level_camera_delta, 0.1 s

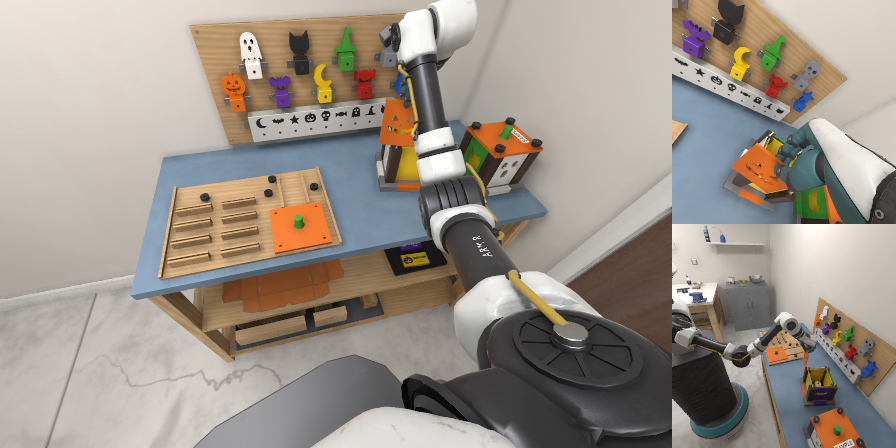R 182 333 673, -1 100 5, 3 -5 100, 0, tips 15 38 123, 21 51 125, 7 50 125, -10 40 60, -21 38 54. Base. Head -29 49. Camera 641, 1 78 63, 100 -2 0

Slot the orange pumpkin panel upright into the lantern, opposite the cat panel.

R547491510501497500501t505533482i498484492m497483490r500500500l501500500 B500500500 E500499
